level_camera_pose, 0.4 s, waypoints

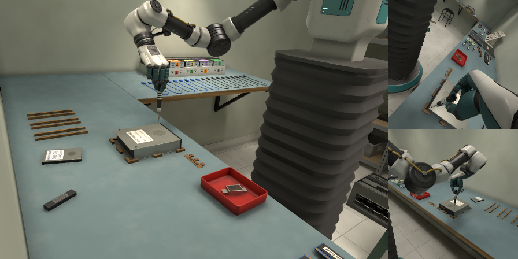R -94 252 912, 4 100 2, 64 -1 -77, 5, tips 15 32 124, 16 60 125, 6 44 66, -10 40 59, -20 38 54. Base. Camera 1226, 4 40 92, 100 -9 0
R476563478504600502564499423005t500500500i500500500m500500500r500500500l500500500 B500500500

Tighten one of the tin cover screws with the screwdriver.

R476566479504600502565499424000t502511497i501490497l501500500
